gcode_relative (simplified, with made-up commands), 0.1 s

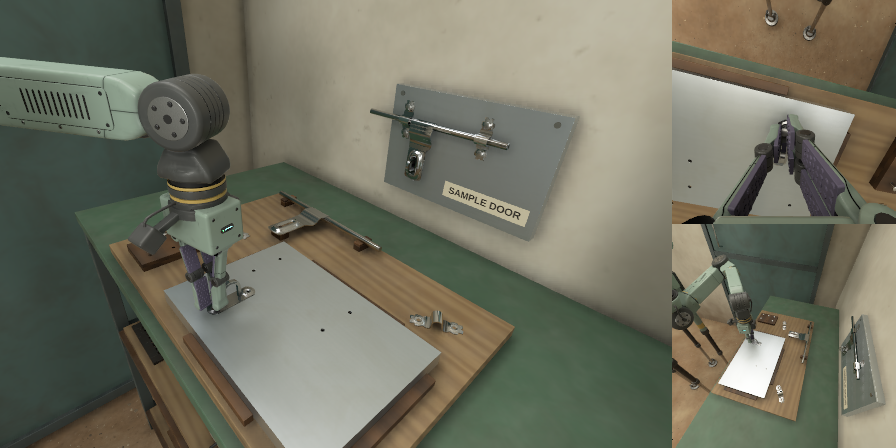R 544 96 71, 0 0 -100, -31 95 0, 7. Camera 423 -295 406, 56 66 -49, 78 -62 6

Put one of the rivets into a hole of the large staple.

G91 G1 X-1.2 Y0.5 Z0.0 A0.0 B0.0 C0.0 S0.0
